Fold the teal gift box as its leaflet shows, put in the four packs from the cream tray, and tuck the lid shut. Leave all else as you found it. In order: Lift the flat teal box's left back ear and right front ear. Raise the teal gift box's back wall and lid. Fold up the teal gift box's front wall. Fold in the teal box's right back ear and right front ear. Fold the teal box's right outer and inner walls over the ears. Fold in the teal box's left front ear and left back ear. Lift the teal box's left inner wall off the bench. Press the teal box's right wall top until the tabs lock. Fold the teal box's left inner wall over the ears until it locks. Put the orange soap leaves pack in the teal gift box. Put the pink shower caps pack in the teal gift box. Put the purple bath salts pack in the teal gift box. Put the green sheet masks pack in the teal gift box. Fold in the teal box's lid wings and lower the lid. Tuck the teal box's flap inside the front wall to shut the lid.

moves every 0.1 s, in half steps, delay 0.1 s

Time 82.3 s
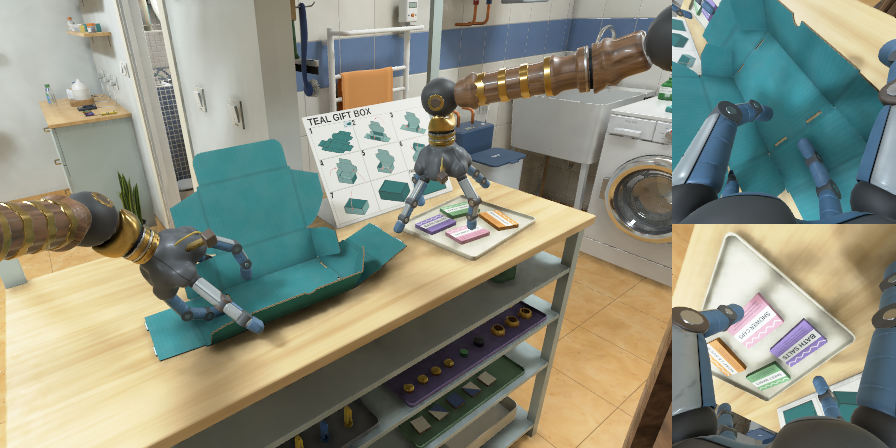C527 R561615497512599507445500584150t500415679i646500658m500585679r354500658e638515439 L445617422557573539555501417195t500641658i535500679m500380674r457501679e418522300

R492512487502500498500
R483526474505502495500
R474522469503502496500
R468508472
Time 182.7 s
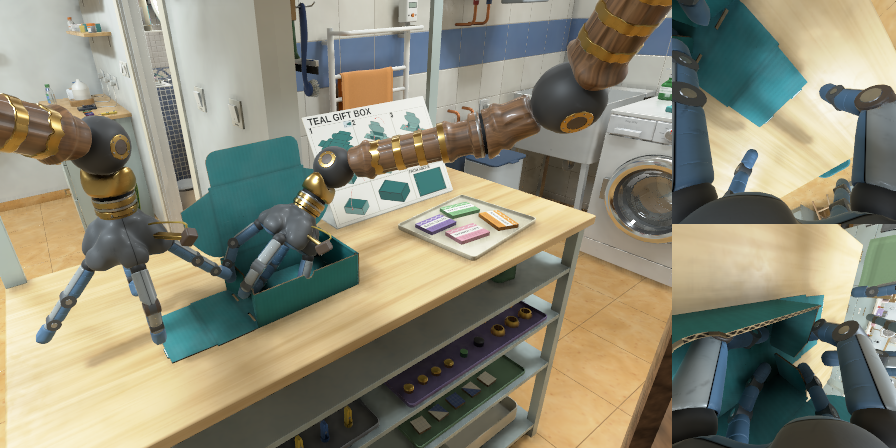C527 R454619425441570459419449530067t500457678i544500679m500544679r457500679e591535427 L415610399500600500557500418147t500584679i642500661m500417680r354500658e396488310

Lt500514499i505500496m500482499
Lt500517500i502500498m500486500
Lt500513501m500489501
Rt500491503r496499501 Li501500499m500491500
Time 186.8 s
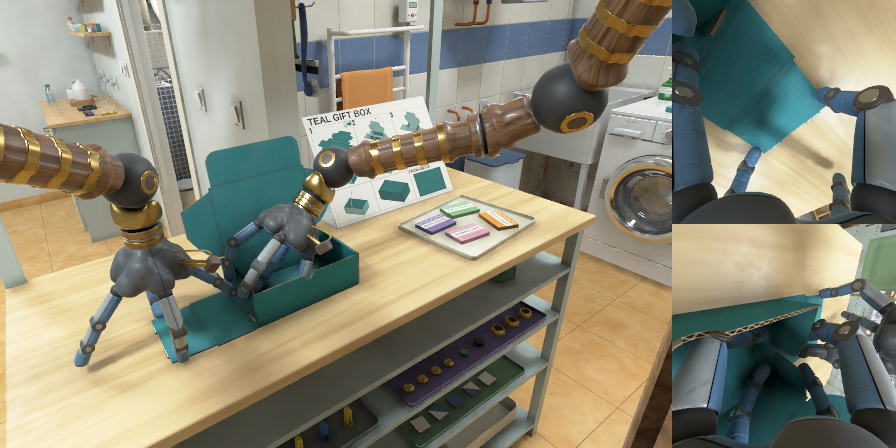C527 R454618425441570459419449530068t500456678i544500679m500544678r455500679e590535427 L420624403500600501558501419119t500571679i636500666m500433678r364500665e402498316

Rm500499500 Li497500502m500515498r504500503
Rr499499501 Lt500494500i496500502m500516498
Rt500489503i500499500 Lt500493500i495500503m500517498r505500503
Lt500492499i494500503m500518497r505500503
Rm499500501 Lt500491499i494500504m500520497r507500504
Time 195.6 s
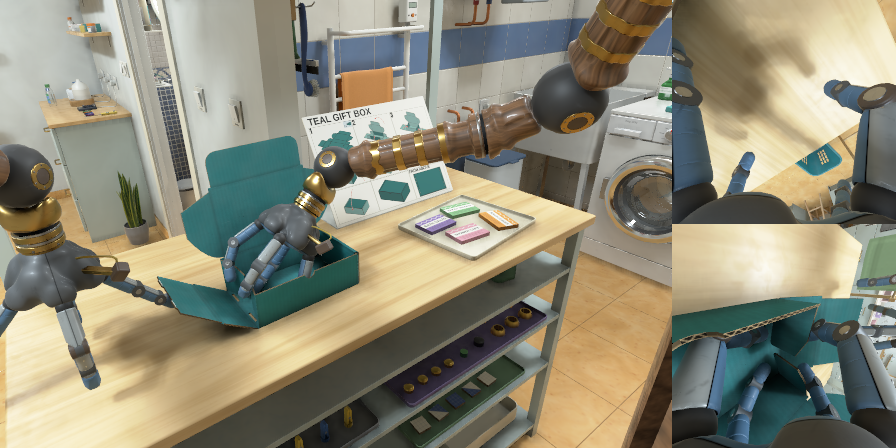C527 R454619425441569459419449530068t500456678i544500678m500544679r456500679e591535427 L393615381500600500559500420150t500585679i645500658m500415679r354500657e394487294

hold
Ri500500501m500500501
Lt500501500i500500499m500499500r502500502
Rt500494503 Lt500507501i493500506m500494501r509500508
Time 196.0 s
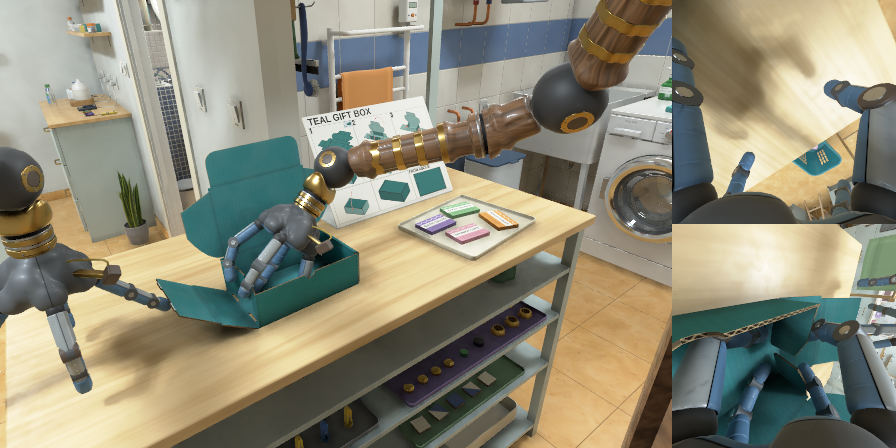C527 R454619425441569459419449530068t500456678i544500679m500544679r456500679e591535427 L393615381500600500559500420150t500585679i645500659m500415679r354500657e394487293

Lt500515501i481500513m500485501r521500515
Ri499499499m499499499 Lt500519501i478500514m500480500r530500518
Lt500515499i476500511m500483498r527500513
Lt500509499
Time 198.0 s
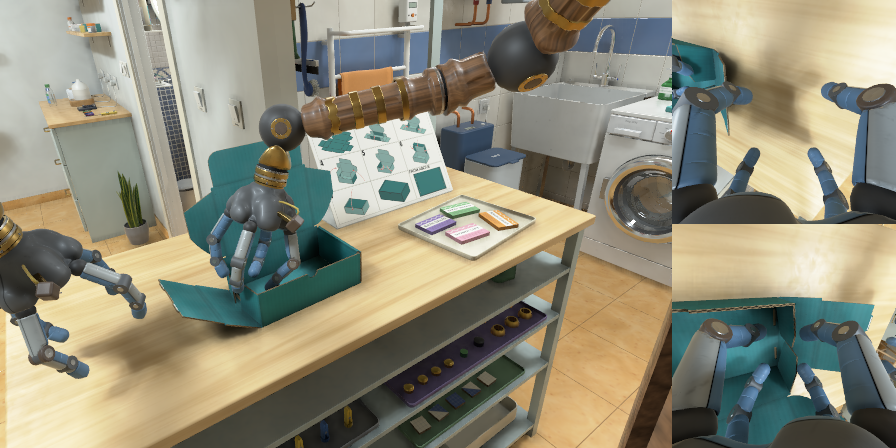C527 R453609423470593478405473518071t500454679i544500679m499544679r455500679e576520442 L402606387532591527504527404128t500579679i569500679m500431679r431500679e397491278

R502476500t500501500 L511500507509514495500t500490500i488500500m500512500r512500500
L504498502t500489500i488500500m500512500r512500500
L504498500500500500500t500488500i488500500m500512500r512500500
Lt500488500i490500500m500506500r506500500
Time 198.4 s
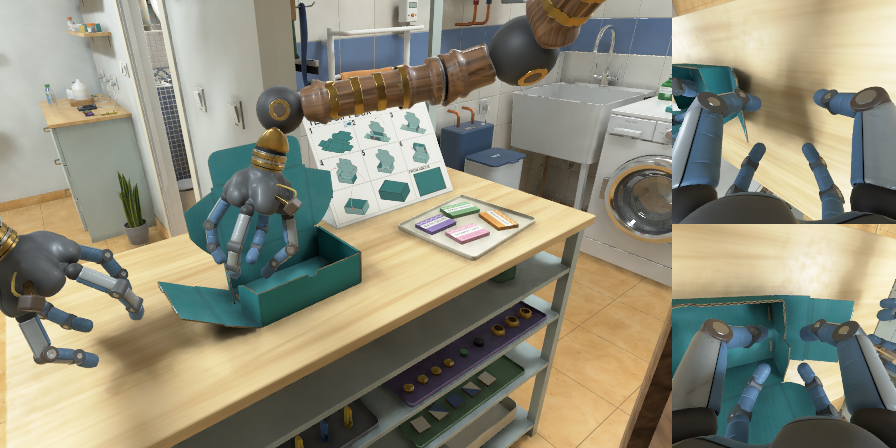C527 R453603423470593478405474518069t500456679i544500679m500544679r455500679e577519444 L404606388540586530493535407101t500566679i554500679m500446679r446500679e400496278

Lt500488500i495500500m500505500r505500500
Lt500488500i497500500m500504500r504500500
Lt500498499i496500499m500504499r504500499
Lt500492498i486500496m500515496r515500496
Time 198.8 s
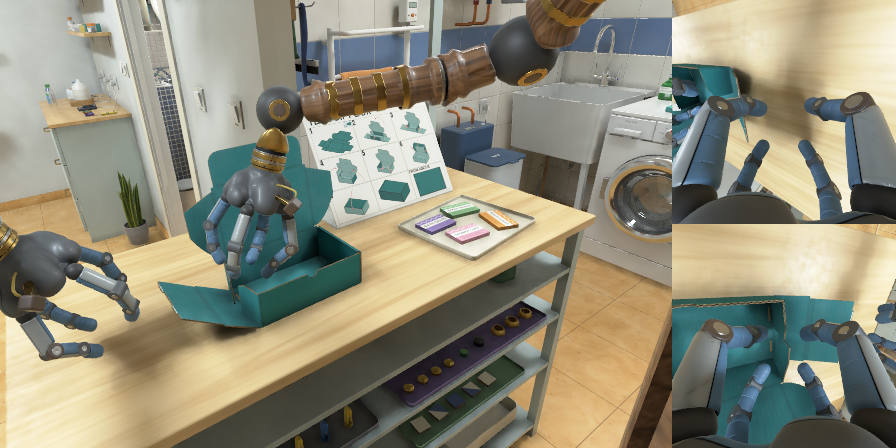C527 R453603423470593477405474518069t500456679i544500679m500544679r455500679e577519444 L405606388540586530493535407077t500550679i546500679m500454679r454500679e400496278

Lt500495500i499500500m500501500r501500500
Lt500494499i495500499m500505499r505500499
Lt500499501i507500502m500494502r493500502
R506500501502500500500t500502500i498500500m500498500r502500500 Lr495500501
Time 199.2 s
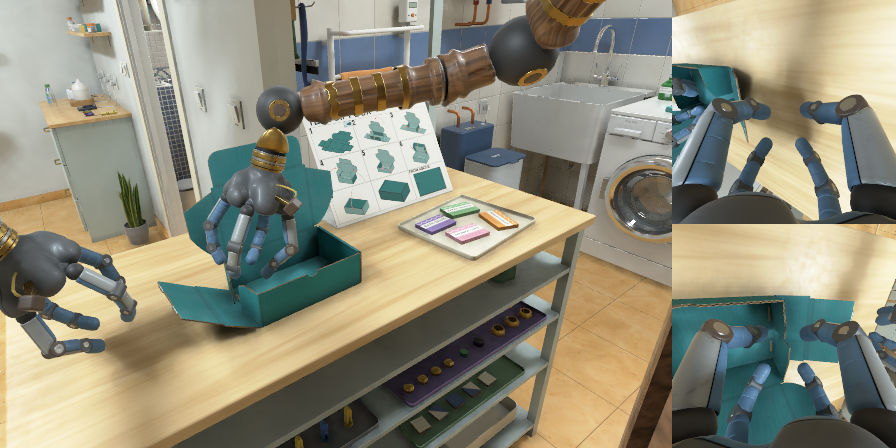C527 R453603423470593477405474518069t500456679i544500679m500544679r455500679e577519444 L405606388540586530493535407064t500544678i539500677m500461678r461500678e400496278

R524498517509500489500t500505500i495500500m500495500r508500500 Lt500501501m500495501
R545496535515500478500r510500500
R553496542519500474500t500505500i495500500m500495500r505500500e481464526
R556498544521500473500t500505500i495500500m500495500r504500500e479462527
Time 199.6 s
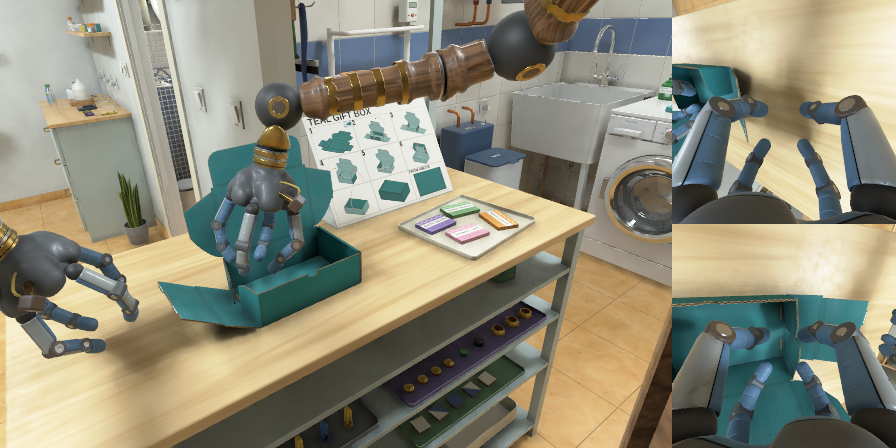C527 R458603427478596483403480517061t500460679i540500679m500540679r461500679e576516446 L405606388540586530493535407068t500544679i544500679m500456679r456500679e400496278

R558504543519500474500t500501500i499500500m500499500r501500500e482468520
R558510543517500476500t500504499i493500498m500494498r508500498e488478514
R559530539512500482500t500501500i498500500m500498500r501500500e501492506
R556550533507500491500t500503499i496500499m500496499r503500499e516506498
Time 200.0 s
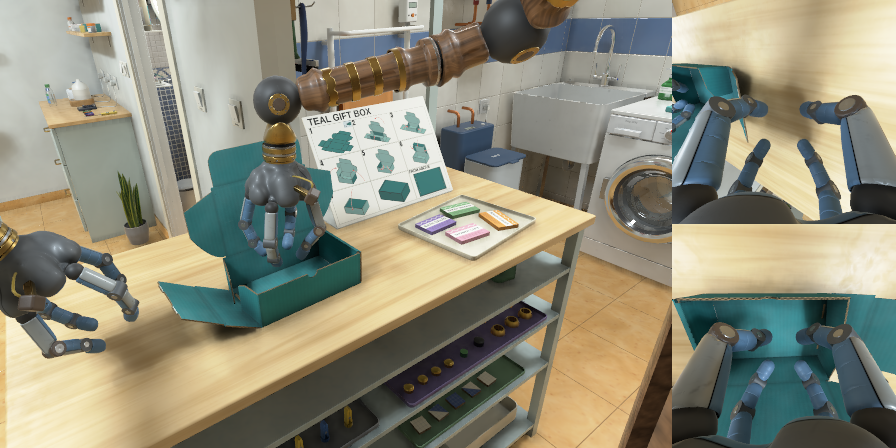C527 R470605437496600497401496515053t500464679i536500678m500536678r466500678e575510451 L405606388540586530493535407068t500544679i544500679m500456679r456500679e400496278

R546560527t500500501i501500501m500501501r497500501
R532558516m500501501
R519548508
R508534503
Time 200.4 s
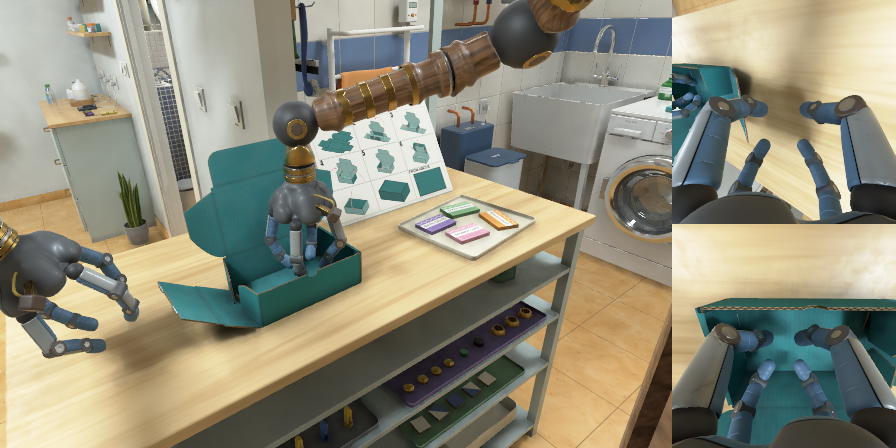C527 R480617443500600500401500515049t500465679i534500679m500535679r466500679e579513449 L405606388540587530493535407068t500544679i544500679m500456679r456500679e400496278

R502526500
R502522500
R504512500500500500500
hold
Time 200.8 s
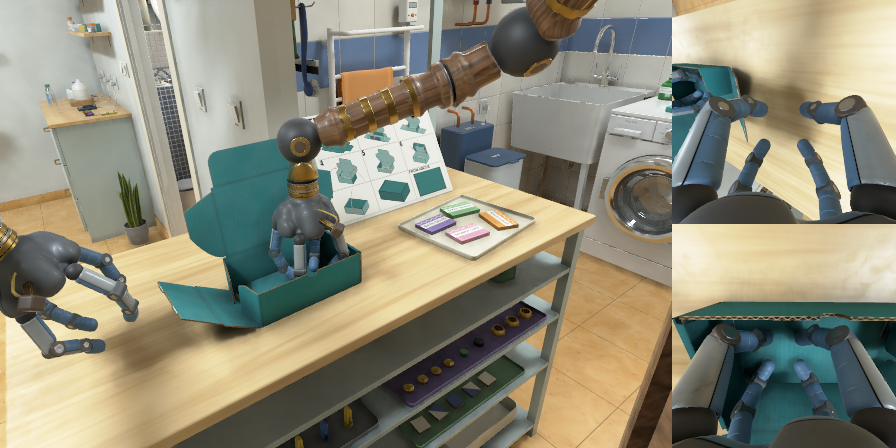C527 R480623444500600500401500515050t500465679i534500679m500535679r465500679e578515447 L405606388540586530493535407068t500544679i544500679m500456679r456500679e400496278

hold
R506490501t500503500i498500500m500498500r502500500e499492508
R510472501t500505500i495500500m500495500r505500500 L502498500
R510456503t500506500m500495500
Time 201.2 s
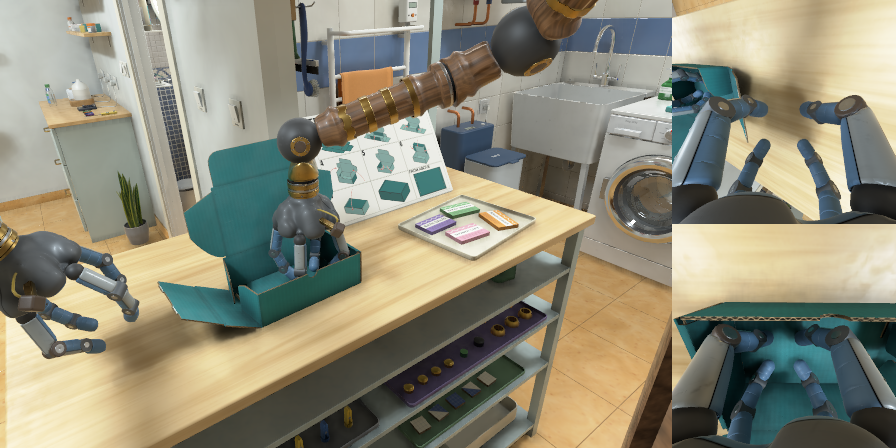C527 R481623444500600500401500515049t500466679i534500679m500535679r466500679e579515447 L405606388540587530493535407068t500544679i544500679m500456679r456500679e400496278

R512452503t500505500i495500500m500495500r505500500
R513452505t500505500i495500500m500495500r505500500
R513452506t500506500i495500500m500495500r505500500
R511452505t500506500i495500500m500495500r505500500e508478517
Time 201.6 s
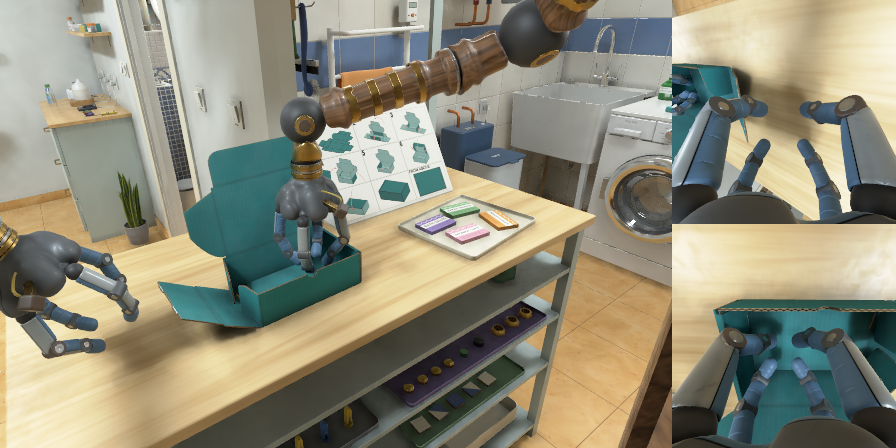C527 R483613445500600500401500515036t500473679i528500679m500529679r472500679e583512451 L405606388540587530493535407068t500544679i544500679m500456679r456500679e400496277

R513456506500500500500t500506500i495500500m500494500r505500500e512478517
R517466506498500504500t500506500i494500500m500494500r505500500e526488511
R523478503499500508500t500506500i494500500m500494500r506500500e539498505
R529486503499498512500t500506500i494500500m500494500r506500500e548504500
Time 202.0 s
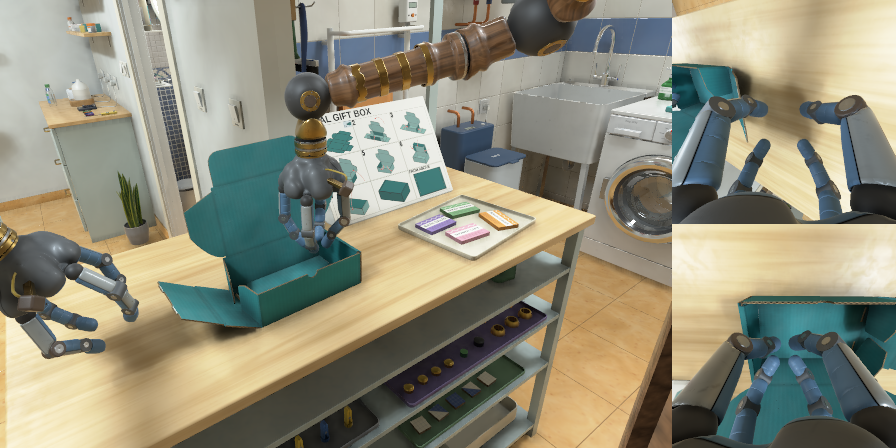C527 R486604446497600500401497515020t500482679i521500679m500521679r478500679e591508454 L404606388541586530493535407068t500544679i544500679m500456679r456500679e400496277

R530492500498498514500t500506499i494500499m500494499r506500499e554506497
R528494501498500514500t500506499i494500499m500494499r506500499
R528494501500500514500t500505500i494500500m500494500r506500500
R529492503500498514500t500505500i495500500m500495500r505500500
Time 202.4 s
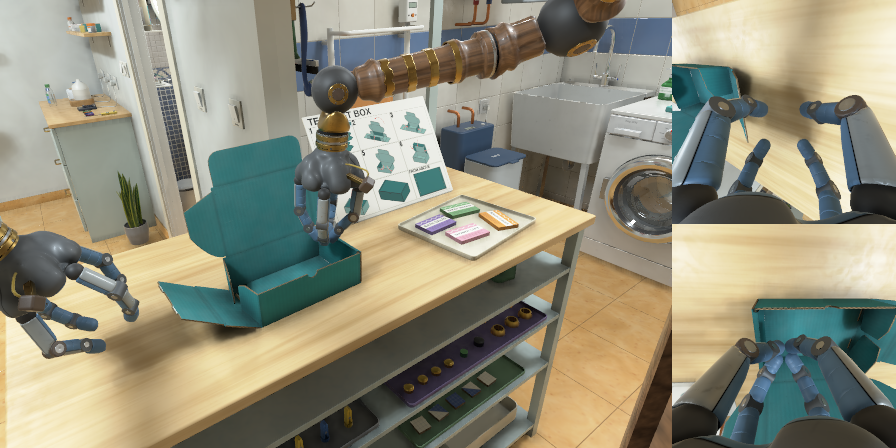C527 R491602447488599499402488514007t500489679i515500679m500515679r484500679e601509454 L405606388540586530493535407068t500544679i544500679m500456679r456500679e400496277

R529494503498498514500i494499500m500494500r506500500
R524496501497500512500t500504499i492499499m500493499r507499499
R522498501499500510500i495499498m500496498r504499498
R516500502t500507496i491500494m500492495r509500495
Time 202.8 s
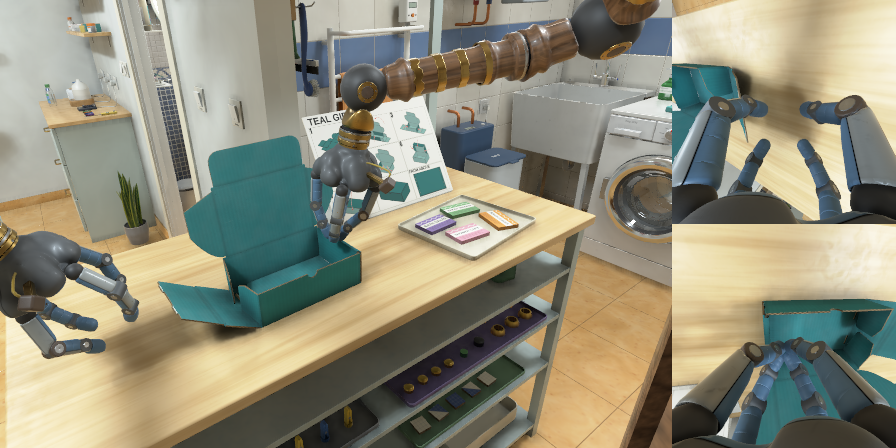C527 R496601447478598498403478514002t500490681i512500681m500512681r487500681e614511451 L405606388540586530493535407068t500544679i544500679m500456679r456500679e400496277

R508504503500500502500t500507496i491500494
R506506501m500492496
R504506502t500506497i491499496
R504506500i491500496
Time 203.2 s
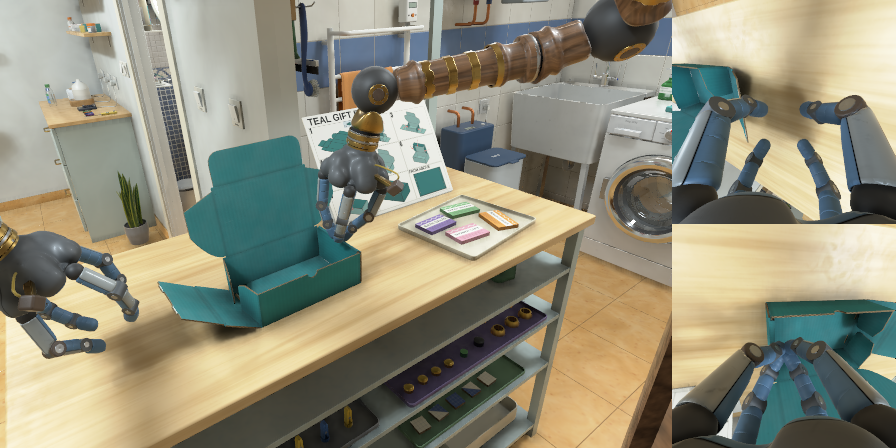C527 R498602448476597499404476513000t500491680i512501680m500511680r488501680e617511450 L405606388540587530493535407068t500544679i544500679m500456679r456500679e400496278

R506506499
Ri492500496r508500496
Rt500505497
hold
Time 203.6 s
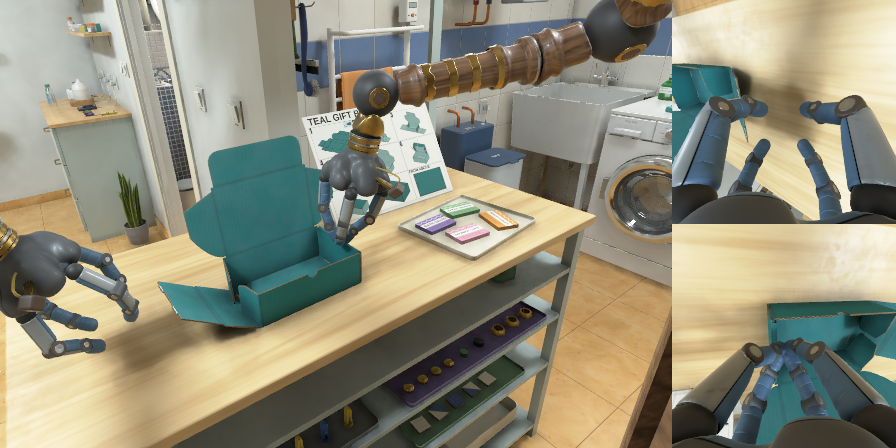C527 R498603448476597499404476513000t500491680i512501681m500511680r488501680e617512449 L405606388540587530493535407068t500544679i544500679m500456679r456500679e400496278

R502500500
Rm499493496r507500496
Rt500505497i493501496
hold
R504502500
R504508500i493501496r507501496
R504510500
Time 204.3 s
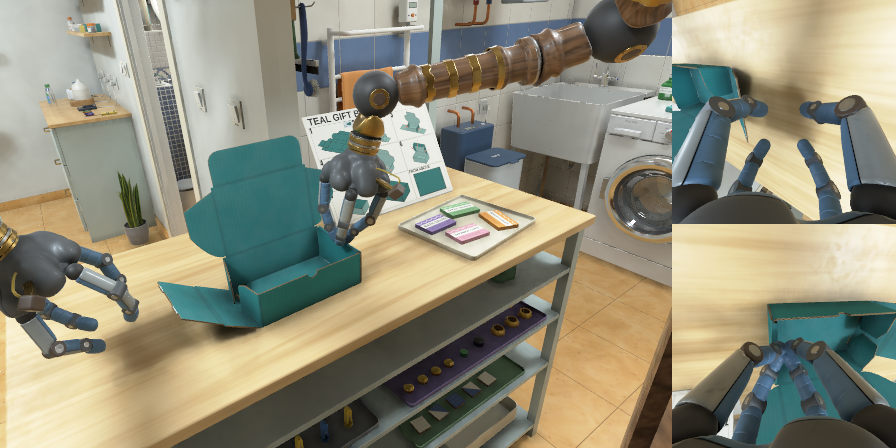C527 R498604448476597499404476513000t500491680i512501681m500511680r488501680e617512449 L405606388540587530493535407068t500544679i544500679m500456679r456500679e400496278

R504510500t500504497
R502512500t500507495i488501493m500488493r512501493
R502516500t500516490i476500484m500476484r524500485
R502520500t500523484i465500474m500465474r535499475
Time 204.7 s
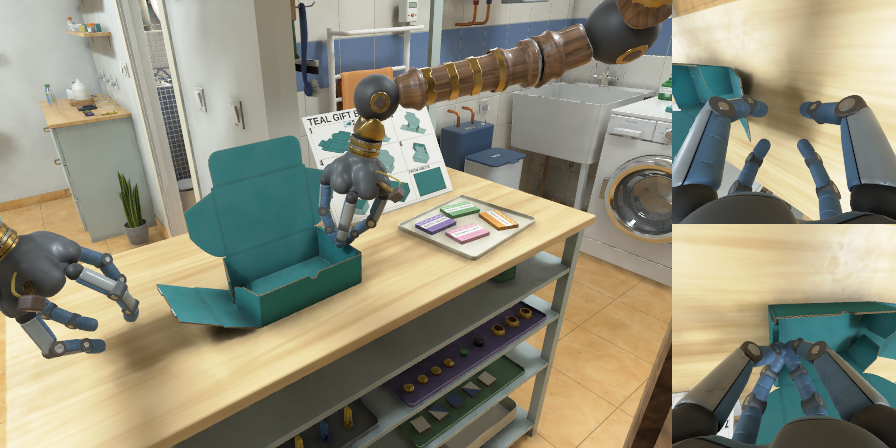C527 R498605448475597499404476513000t500493678i512502680m500511680r488502679e617512449 L405606388540587530493535407068t500544679i544500679m500456679r456500679e400496278

R502522498t500523485i465499474m500465474
R502526498i465499474
R502528498
R502530496
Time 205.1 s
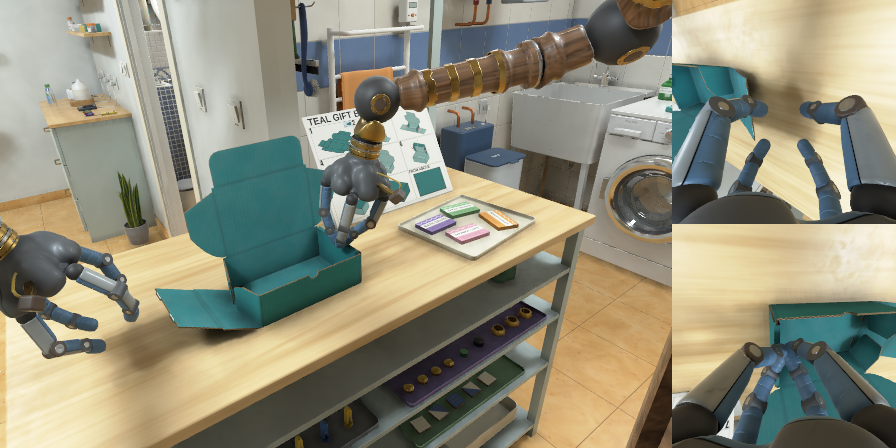C527 R498605448475597499404476513000t500495677i511502679m500511679r490503678e617513448 L405606388540587530493535407068t500544679i544500679m500456679r456500679e400496278

R500532496i464498474
Rt500522486r534497476
hold
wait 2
R500528498 L515514508505500495500
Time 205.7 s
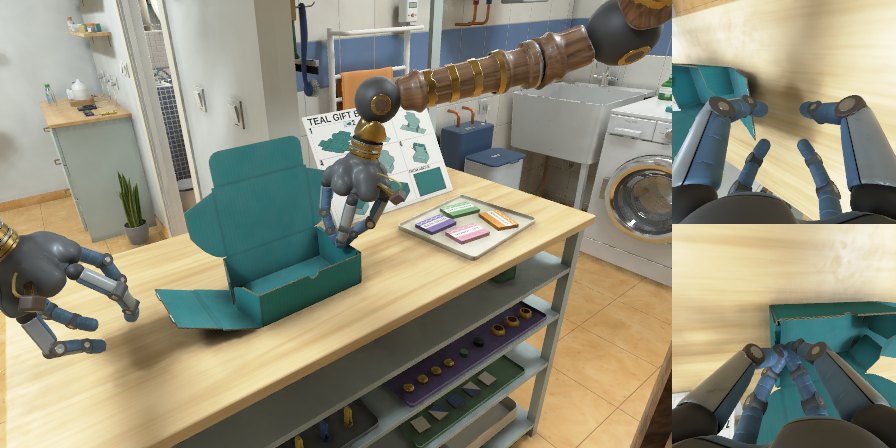C527 R499605448475597500404476513000t500496677i511503680m500511680r490504678e617513448 L405606388540587530493535407068t500544679i544500679m500456679r456500679e400496278

R500524498 L530530514509500489500
R500522496 L534532516509500489500
R500518496 L530522514507498491500
L524512513505498493500e511518509
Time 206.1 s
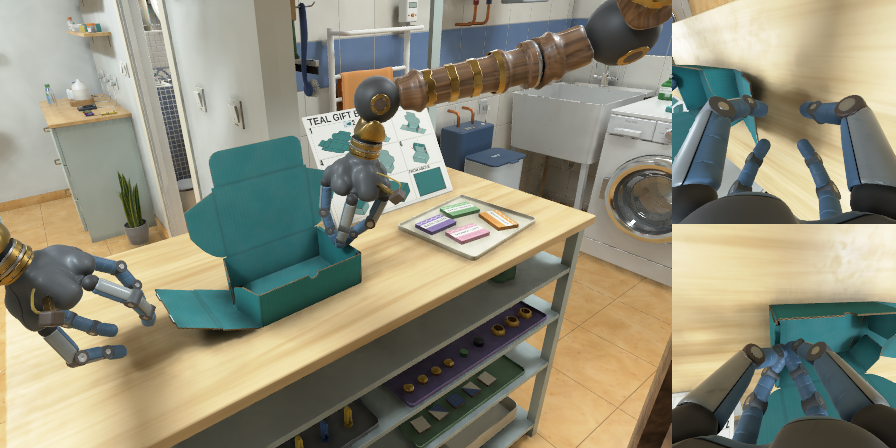C527 R499605448476597499404476513000t500496678i511503680m500511680r490503678e617513449 L411612391546582534496541409069t500544679i544500679m500456679r456500679e404503279

R500518496t500522485 L522506511
L520502512502500498500
L520500512
L515496510498500502500
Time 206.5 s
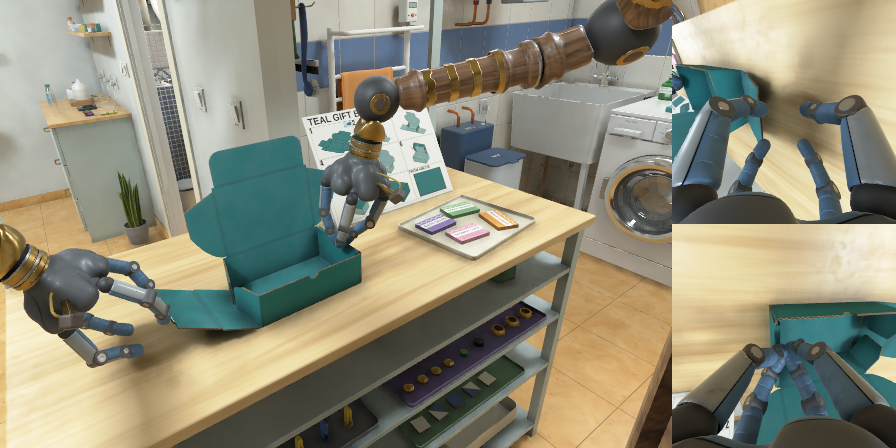C527 R499605448476597499404476513000t500495678i511503680m500511680r490503679e617513449 L415613394549579536497543410069t500544679i544500679m500456679r456500679e406507280

L515490510497500506500
Rm500464474 L513486508495500507500
L511484507495500507500
L511484507
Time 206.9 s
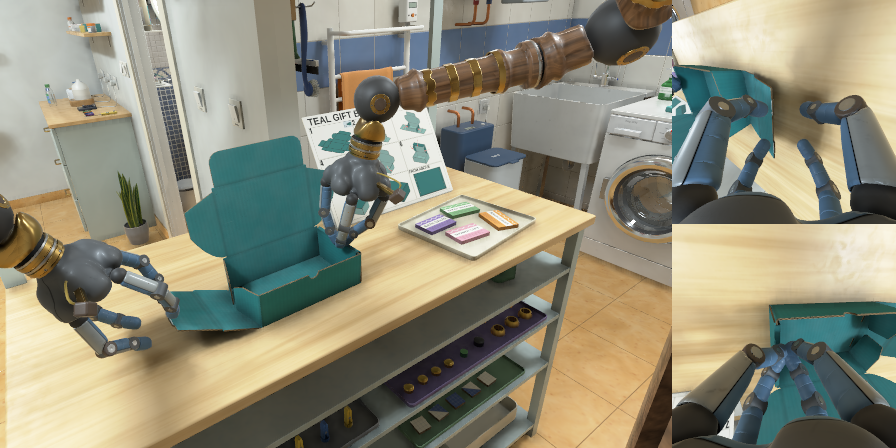C527 R499605448476597499404476513000t500495678i511503680m500511680r490503679e617513449 L418611396545583534496540408069t500544679i544500679m500456679r456500679e403503282

L513484508
L511484509
L513484508e493490509
L513486508e493490509
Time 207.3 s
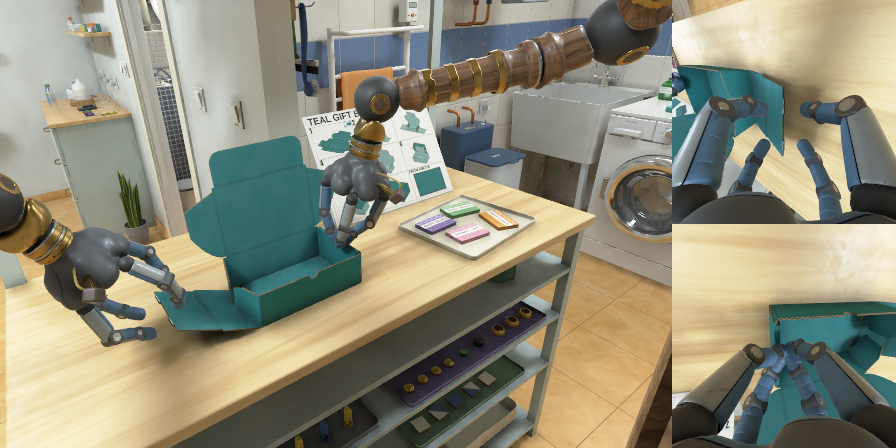C527 R499605448476597499404476513000t500495678i511503680m500511680r490503679e617513448 L420608398545583533495539408069t500544679i544500679m500456679r456500679e403502282

L513486510
L515486510
L515488510
L515488510
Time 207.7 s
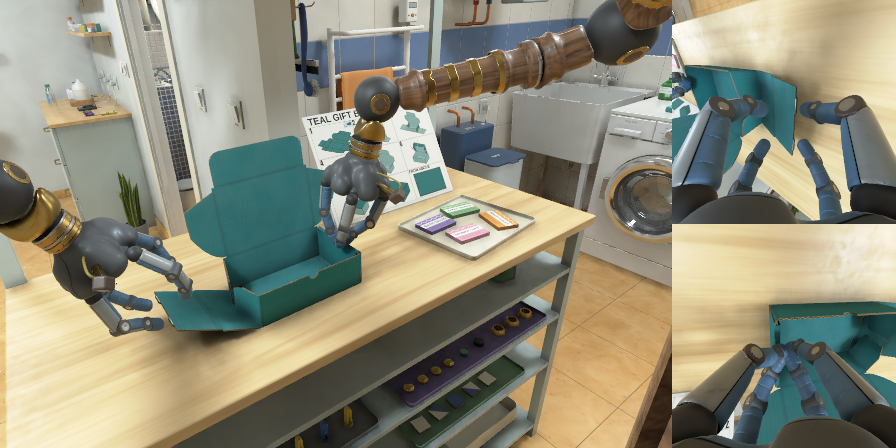C527 R499605448476597499404476513000t500495678i511503680m500511680r490503679e617513448 L423605400545583533495539408069t500544679i544500679m500456679r456500679e401500283

L516486512498500502500
L518488512
L520490512497500504500
L522490513e491486523
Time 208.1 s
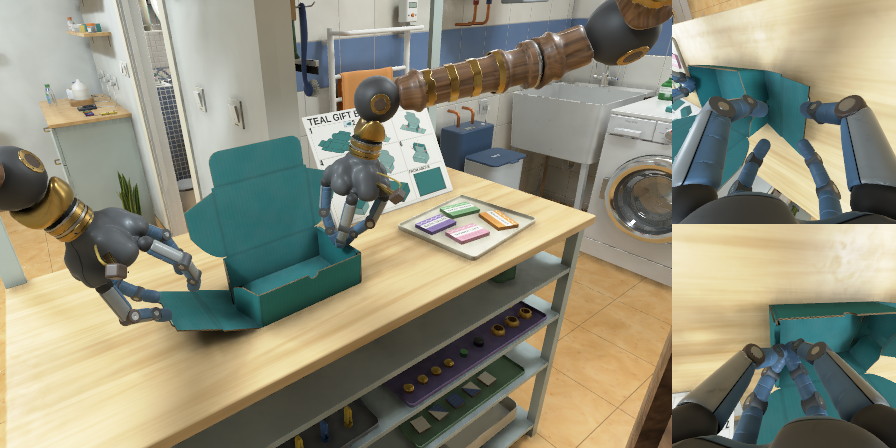C527 R499605448476597499404476513000t500495678i511503680m500511680r490503679e617513448 L426603402543584532495538408069t500544679i544500679m500456679r456500679e400498285

L520490516498500502500
L520492514498500502500
L520494514498500502500
L520494516498500502500
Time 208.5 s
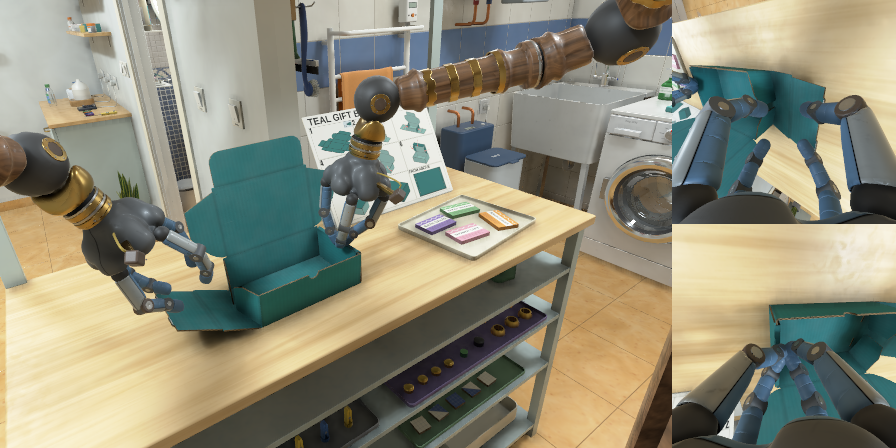C527 R499605448476597499404476513000t500495678i511503680m500511680r490503679e617513448 L431601406541586531494536407069t500544679i544500679m500456679r456500679e399496290

L520494516498500502500
L522494513498500502500
L522492513498500502500
L522492515498500504500e493488527
